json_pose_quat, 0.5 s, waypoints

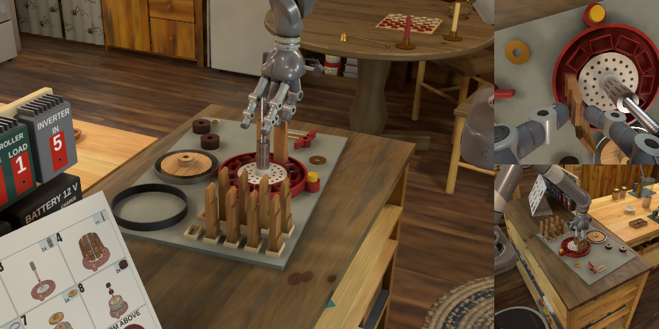R 606 1 162, 1 9 -100, 23 97 9, 15, tips 0 -20 175, 30 109 169, 0 18 178, -30 109 169. Base. Camera 78 1393 806, 36 -81 -46, -91 -41 1
{"arm": {"position": [0.606, 0.001, 0.162], "rotation": [0.002, 0.116, 0.992, 0.043], "gripper": 0.015, "thumb": [0.000, -0.020, 0.175], "index": [0.030, 0.109, 0.169], "middle": [0.000, 0.018, 0.178], "ring": [-0.030, 0.109, 0.169]}, "base": [0.000, 0.000, 0.000]}

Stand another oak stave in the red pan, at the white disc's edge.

{"arm": {"position": [0.576, 0.049, 0.215], "rotation": [0.007, 0.261, 0.965, 0.040], "gripper": 0.018, "thumb": [0.000, -0.022, 0.176], "index": [0.030, 0.124, 0.158], "ring": [-0.030, 0.124, 0.157]}}
